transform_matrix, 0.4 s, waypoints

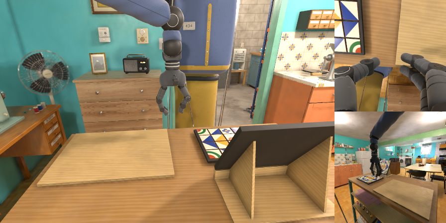R 493 -98 994, 1 2 -100, 24 -97 -1, 44, tips 0 -34 176, 15 33 178, -15 33 178. Camera 1231 0 1296, -91 -15 -39, -16 99 -2
matrix: 0.971 0.238 0.005 0.493 0.238 -0.971 0.016 -0.098 0.009 -0.014 -1.000 0.994; gripper: 0.044; thumb: 0.000 -0.034 0.176; index: 0.015 0.033 0.178; middle: -0.015 0.033 0.178

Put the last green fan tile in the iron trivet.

matrix: 0.971 0.240 0.005 0.499 0.240 -0.971 0.013 -0.129 0.008 -0.011 -1.000 1.002; gripper: 0.045
